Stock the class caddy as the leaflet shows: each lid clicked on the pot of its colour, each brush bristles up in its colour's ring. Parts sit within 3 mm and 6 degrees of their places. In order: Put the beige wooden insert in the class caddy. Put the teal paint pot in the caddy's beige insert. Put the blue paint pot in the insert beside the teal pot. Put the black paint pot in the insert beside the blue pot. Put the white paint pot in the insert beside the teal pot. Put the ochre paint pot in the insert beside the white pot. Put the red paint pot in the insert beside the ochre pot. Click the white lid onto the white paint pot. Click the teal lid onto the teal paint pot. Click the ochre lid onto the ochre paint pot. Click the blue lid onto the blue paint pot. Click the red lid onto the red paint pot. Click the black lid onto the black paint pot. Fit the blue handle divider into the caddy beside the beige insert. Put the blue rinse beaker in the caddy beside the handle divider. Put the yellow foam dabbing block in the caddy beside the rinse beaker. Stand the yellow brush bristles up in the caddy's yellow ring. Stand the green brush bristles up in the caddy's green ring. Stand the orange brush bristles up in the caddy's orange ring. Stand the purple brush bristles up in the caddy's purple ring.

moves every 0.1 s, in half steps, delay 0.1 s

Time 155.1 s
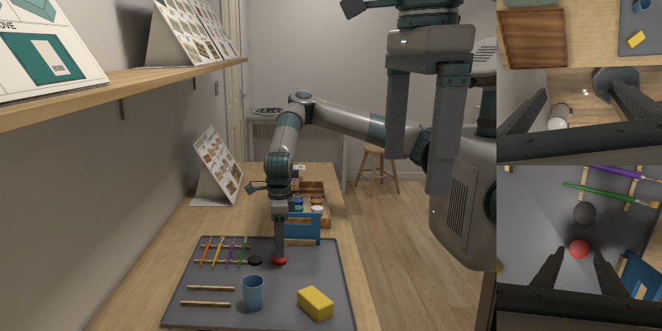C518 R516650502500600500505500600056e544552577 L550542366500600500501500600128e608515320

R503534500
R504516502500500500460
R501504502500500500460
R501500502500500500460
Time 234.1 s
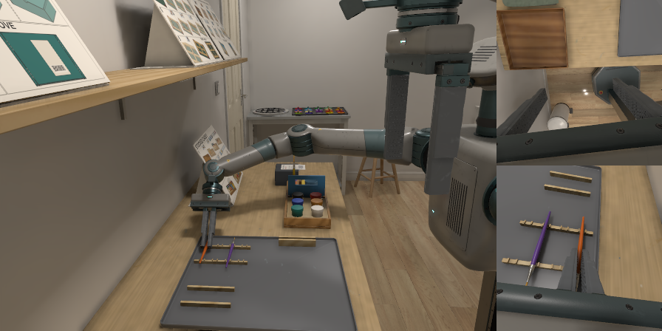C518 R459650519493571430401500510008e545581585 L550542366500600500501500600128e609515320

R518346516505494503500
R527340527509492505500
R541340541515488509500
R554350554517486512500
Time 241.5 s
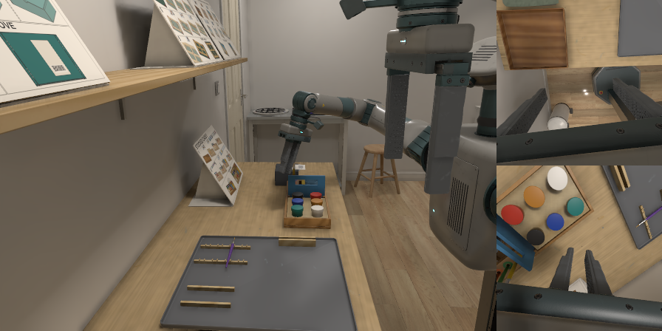C518 R525613580473596489424472441022e619568630 L550541367500600500501500600128e608515320

R392496340445542467500e350424441
R390496342445542467500e355446435
R390496342446542469500e364468433
R390506344446540469500e365490429
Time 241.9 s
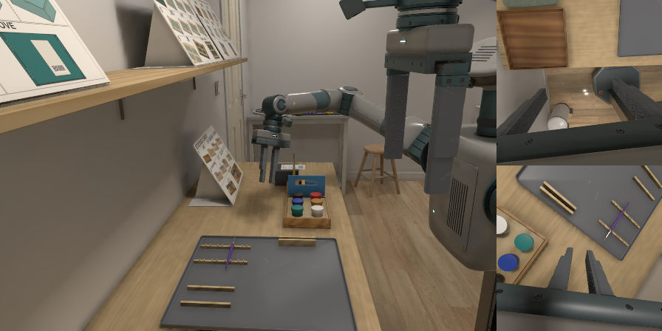C518 R508613554487593465408476469025e594554621 L550541366500600500501500600128e608515320

R391518349448540470500
R399538358452538472500
R406560370456536474500
R419586390461530477500
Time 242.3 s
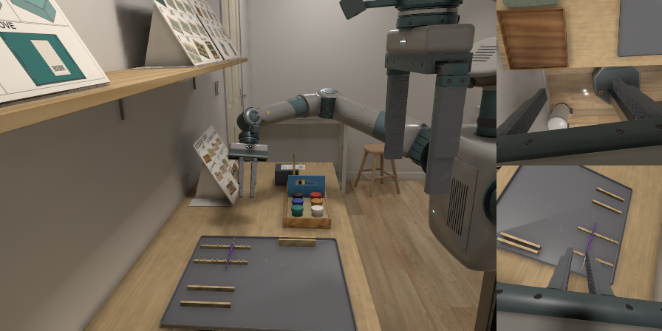C518 R490617530493582443401489495025e573554609 L550541366500600500501500600128e608515320

R437610415469524484500e428580455
R456618443478516489500e446578464
R476608468488510494500
R490580485
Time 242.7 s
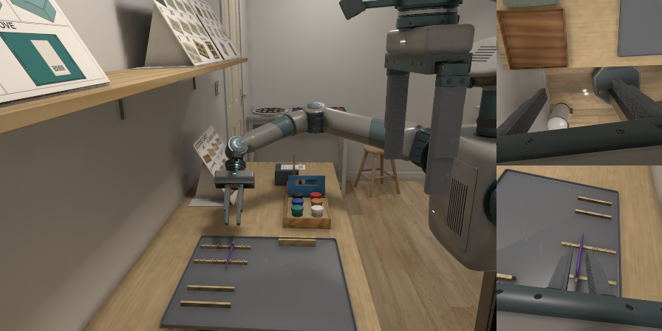C518 R480634516494572431400500508025e560565601 L550542366500600500501500600128e608515320

R497544493
R499518498
hold
hold
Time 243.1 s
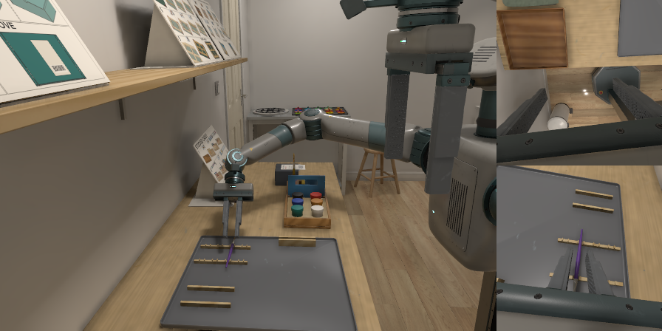C518 R479642515493571430400500510025e558571600 L550541366500600500501500600128e609515320

hold
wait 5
R501518502498502501500
R500536500
R500552500
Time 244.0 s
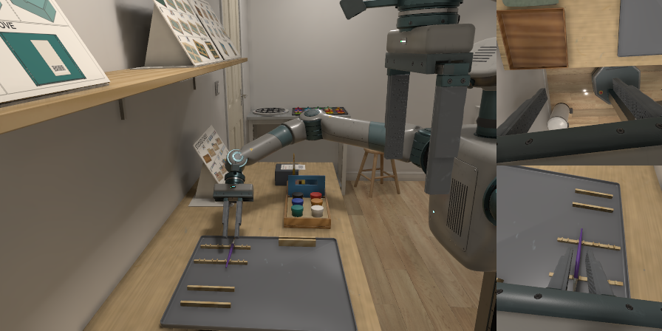C518 R479643515493571430401500510025e558572600 L550541366500600500501500600128e608515320

R499552498
R502544499
R503532500
R503516500
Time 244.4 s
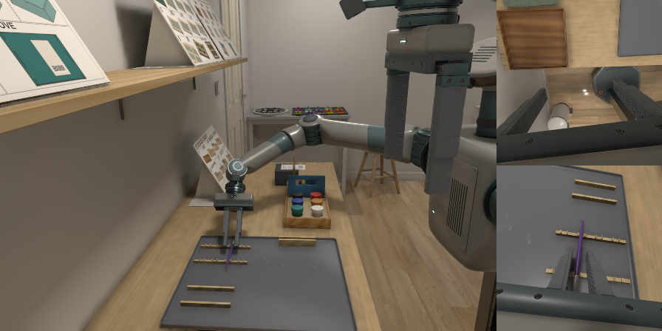C518 R479651515492570429401500511025e557577599 L550541366500600500501500600128e608515320

hold
hold
hold
R500498500500500500475
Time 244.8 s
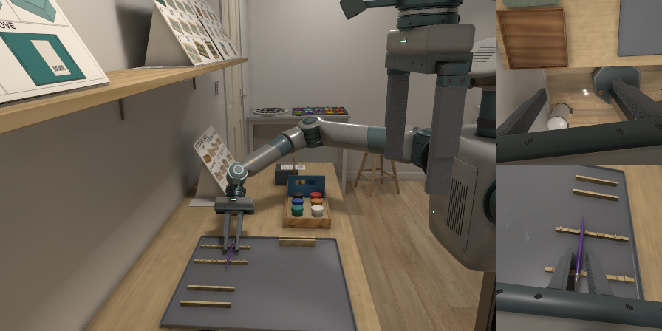C518 R479654515492570429401500511025e557578599 L550541366500600500501500600128e608515320

hold
hold
R503498500
hold
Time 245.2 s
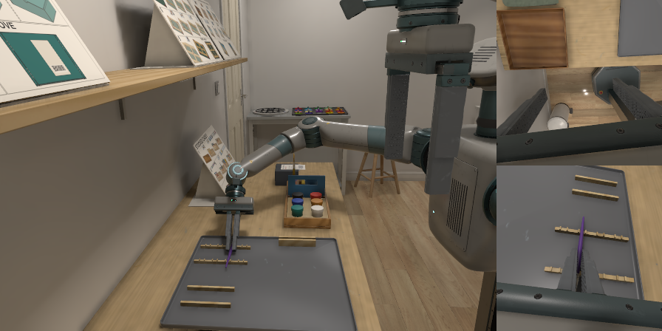C518 R479654515492570429401500511008e557578599 L550541366500600500501500600128e608515320

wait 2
R503470500
R503436500e505462503
R505390506503500500500e512438508
R510358510504498502500e515420509
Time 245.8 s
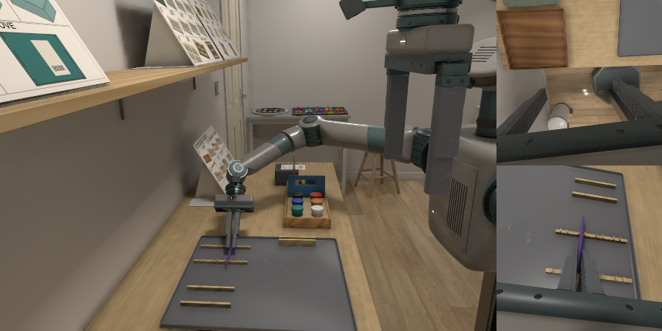C518 R479650515492570429401500511008e557576599 L550541366500600500501500600128e608515320

R518338522508494504500e526410513
R526332533509492505500e533408515
R540338553516488507500
R552348571523484512500
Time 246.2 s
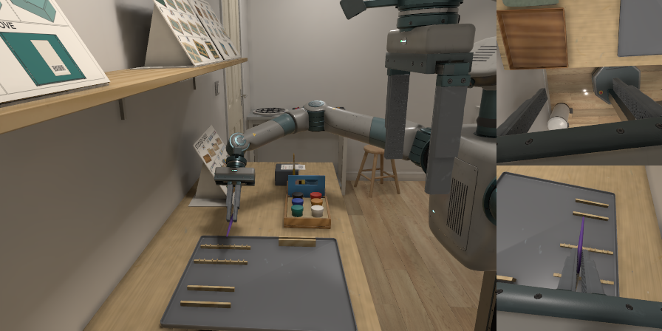C518 R481625518492573432400497509008e562562602 L550541366500600500501500600128e609515320

R568368594531478516500
R582390614536474520500
R593422631544470523500e590454545
R601450645548466525500e599470549
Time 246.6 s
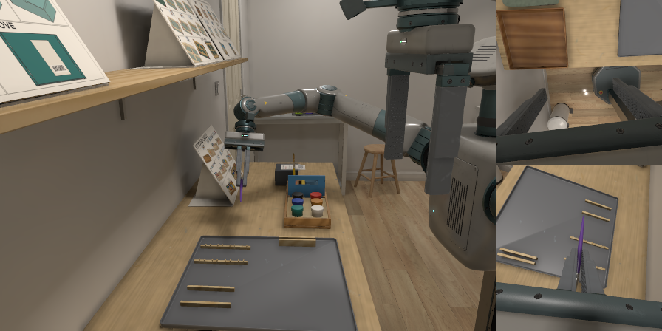C518 R491603532491581443401488498008e573549608 L550541366500600500501500600128e608515320

R604476652551464525500e608492554
R607492658553464527500e613514558
R605500659553464527500e616534558
R605502659553464527500e619552556
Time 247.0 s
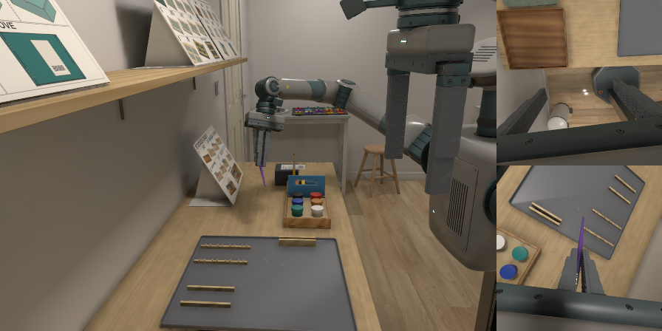C518 R507596556486592465407476474008e592547618 L550541366500600500501500600128e608515320

R604502658554466526500e621570551
R605502656554466526500e624588546
R604500658554466526500
R604498658554466526500
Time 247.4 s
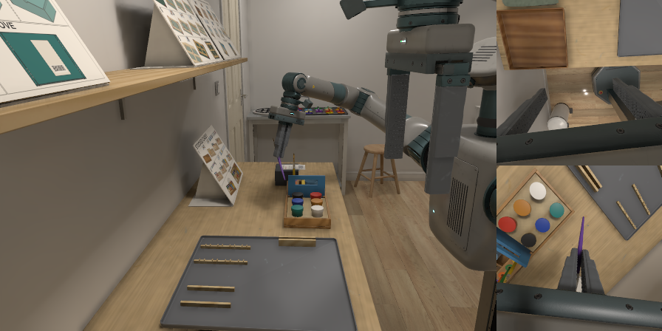C518 R524596583474596489419472449008e613558627 L550541367500600500501500600128e608515320

R603496656554466526500
R601496655554466529500
R601498655554466529500
R597500656554466529500e632642473
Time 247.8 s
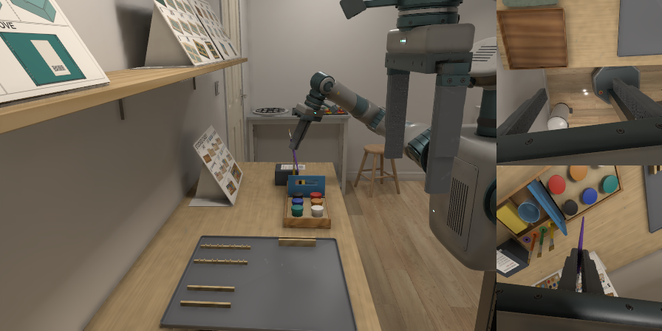C518 R540596608459591510436478427008e634580631 L550541367500600500501500600128e608515320

R580512659554468526500e626628462
R551528659550470524500e613612455
R499556636538478518500e576580464
R455578603524488511500e535544480
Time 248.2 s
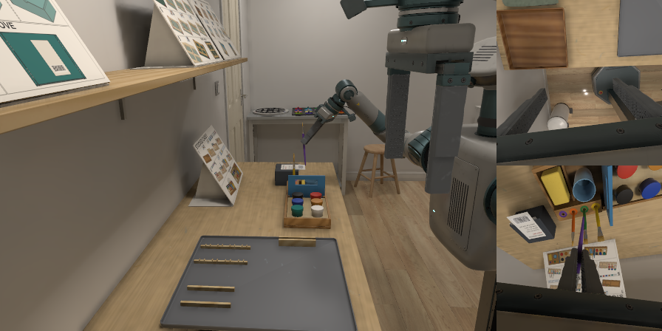C518 R553598634441578524454492411008e654602626 L550541367500600500501500600128e608515320

R442586565e515522490
R456578535e508514494
R478552515
hold
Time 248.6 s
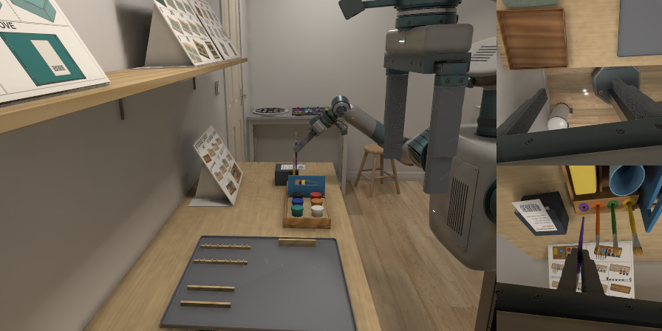C518 R545611648437572528459499409008e659608624 L549541367500600500501500600128e608515320

hold
hold
hold
hold
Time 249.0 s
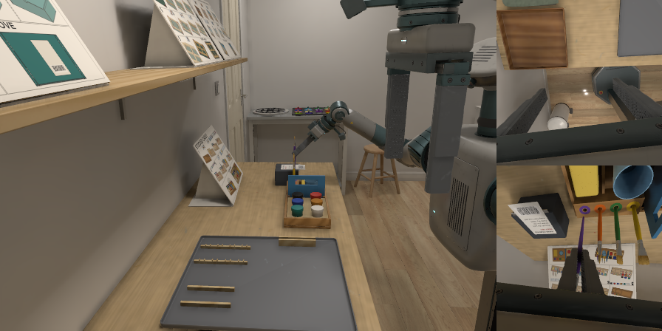C518 R544614648436572528459500409008e660609623 L550541367500600500501500600128e608515320

hold
hold
R500496497
hold
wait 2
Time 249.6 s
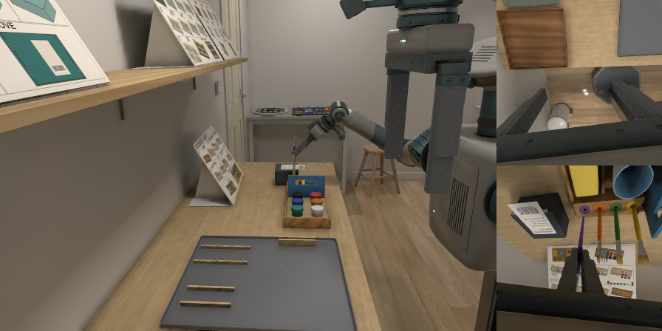C518 R544614648436572528459500409008e659609623 L550541367500600500501500600128e608515320

R502516499
R502532499
R502538499
R502532499e511516491
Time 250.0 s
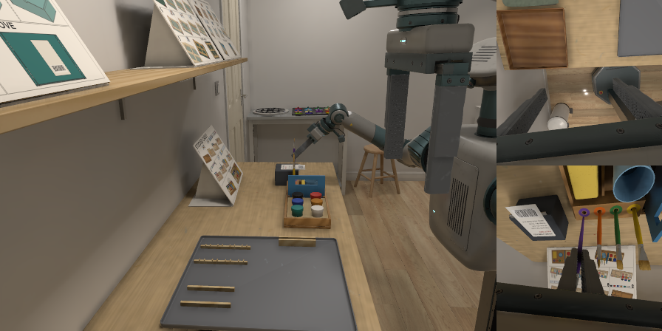C518 R544617648437572528459500409008e660609623 L550541367500600500501500600128e608515320

R503530497e507516492
R502532499e508518491
R502540499e512518490
R502546499e512518490
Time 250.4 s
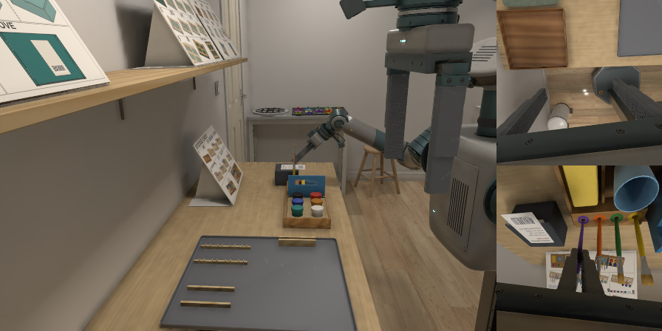C518 R544623648436572528459500409008e662612621 L550541367500600500501500600128e608515320

R503544497e512516490
R503536497e511514491
R503522497
hold
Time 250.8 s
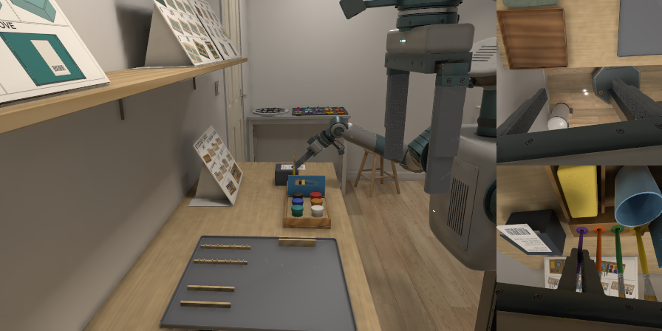C518 R544630648436572528459500409008e664615620 L550541367500600500501500600128e608515320

hold
hold
hold
R501500502
hold
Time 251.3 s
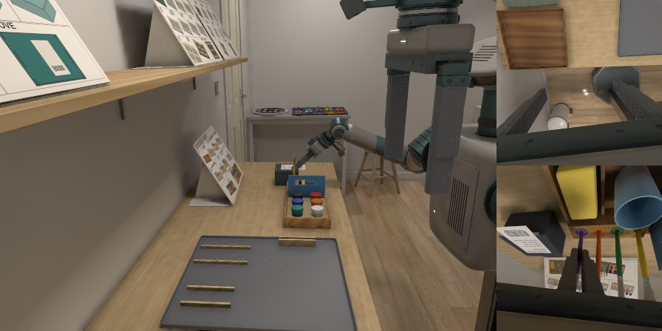C518 R544631648436571529459500409008e665616619 L550541366500600500501500600128e608515320

hold
R500498500500500497500
hold
hold
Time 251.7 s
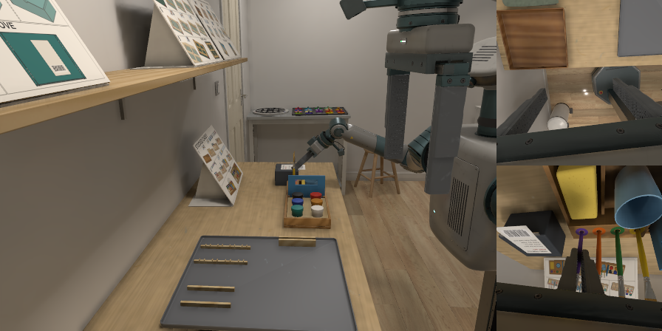C518 R544631648437572528459500409008e664615620 L550541367500600500501500600128e608515320

R503498500500500500500
hold
hold
hold
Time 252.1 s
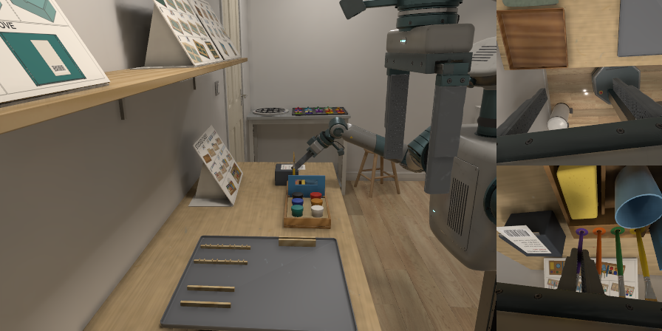C518 R544631648437572528459500409008e664615620 L550541367500600500501500600128e608515320

R502498499501500502500
hold
hold
hold
R500498500500500500514
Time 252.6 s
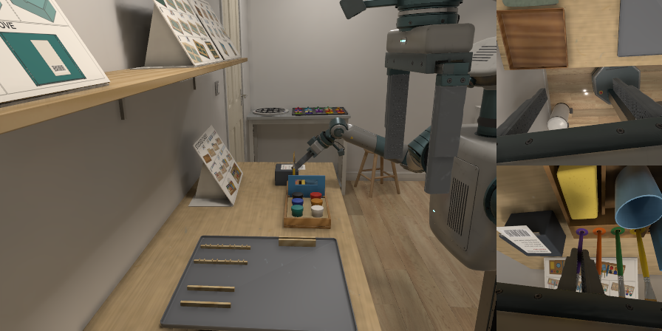C518 R544631648436572529459500409008e664615620 L550541367500600500501500600128e608515320

hold
hold
hold
R509490495
R522476490
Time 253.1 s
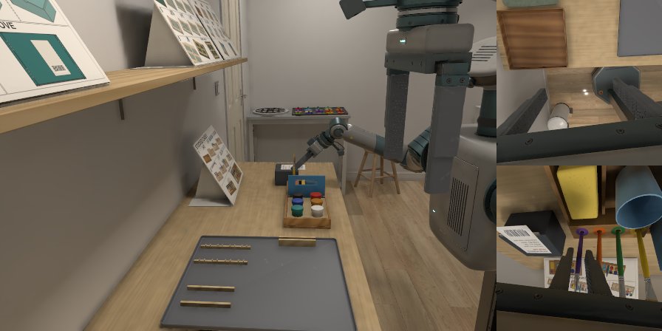C518 R544631648437572528459500409022e664615620 L550541367500600500501500600128e608515320

R537458483e515506493
R552442476e518508491
R561430471500500500511e521506491
R567424469e519502492
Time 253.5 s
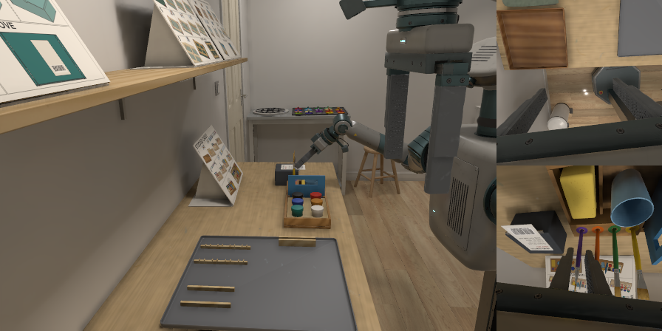C518 R548625646436572529459500409022e667616619 L550541367500600500501500600128e608515320

R564430471500500500516e518498493
R554440475e512496496
R539458481e509496498
R522476490e503496500
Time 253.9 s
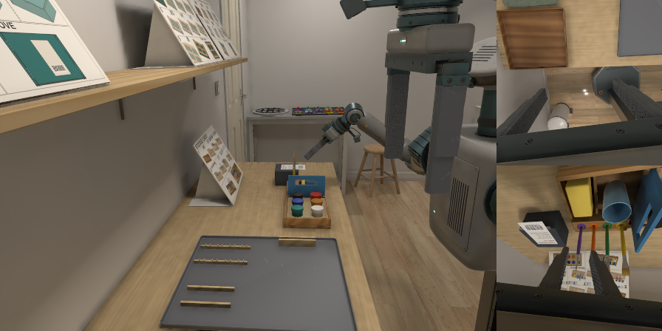C518 R559614642436571529459500409040e670616617 L550541367500600500501500600128e608515320

Re498498501
R504494499
hold
hold
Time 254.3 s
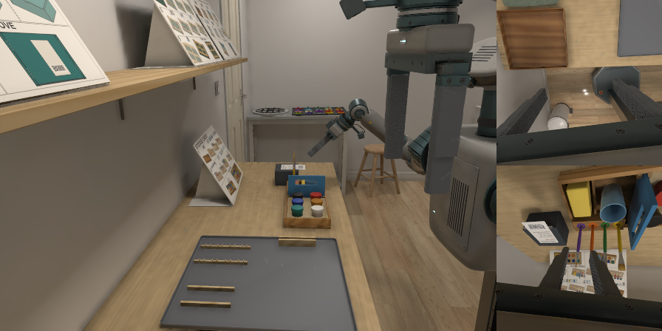C518 R561611640436572529459500409040e670616617 L550541367500600500501500600128e608515320

hold
hold
hold
hold
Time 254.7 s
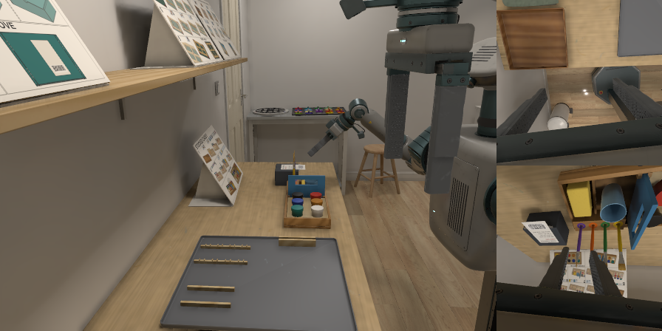C518 R561611640436572529459500409040e670616617 L550541367500600500501500600128e608515320

hold
hold
hold
hold
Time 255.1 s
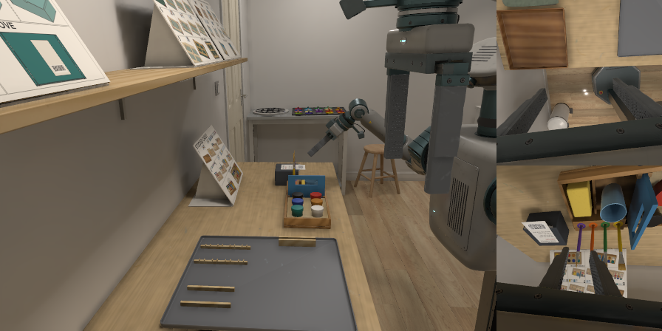C518 R561611640436572529459500409040e670616617 L550541367500600500501500600128e608515320

done
